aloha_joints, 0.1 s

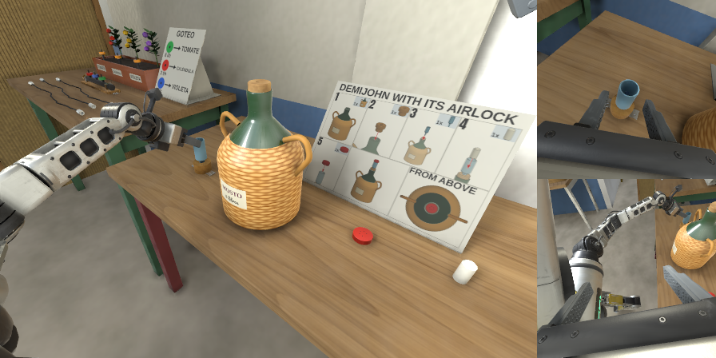R joints 95 14 -24 117 -67 95 22, 219 8 443, -7 79 -61, 100 9 0, 110. L joints 28 68 -13 74 -105 47 -10, 565 572 118, 80 3 -60, 4 -100 0, 54. Torso joints 239. Base. Camera 116 44 431, 71 41 -56, 50 -87 0
[0.487, 1.189, -0.227, 1.295, -1.833, 0.822, -0.176, 0.49, 1.658, 0.250, -0.416, 2.046, -1.162, 1.657, 0.392, 1.00, 0.239, 0.000, 0.000, 0.000]

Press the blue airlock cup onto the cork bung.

[0.572, 1.105, -0.277, 1.199, -1.875, 0.813, -0.231, 0.49, 1.658, 0.250, -0.416, 2.046, -1.162, 1.657, 0.392, 1.00, 0.239, 0.000, 0.000, 0.000]
